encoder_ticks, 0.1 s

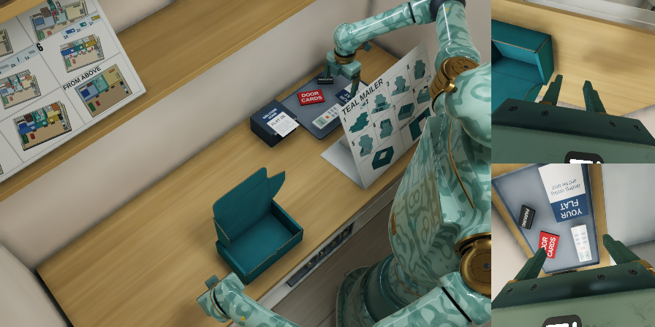R joints 98 100 -123 101 105 -75 -22, 265 -568 124, 0 1 -100, -71 70 1, 108. L joints 58 29 -58 63 98 -76 -4, 594 176 124, 23 -43 -87, 75 65 -13, 40. Torso joints 463. Base. Camera 421 614 1365, 9 -56 -83, -99 -9 -5
3166,3182,645,3194,3238,1199,1801,108,2707,2380,1383,2768,3159,1189,2003,40,463,0,0,2048

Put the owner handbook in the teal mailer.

3101,3198,616,3112,3244,1319,1641,108,2707,2377,1383,2763,3158,1190,2000,40,464,0,0,2048
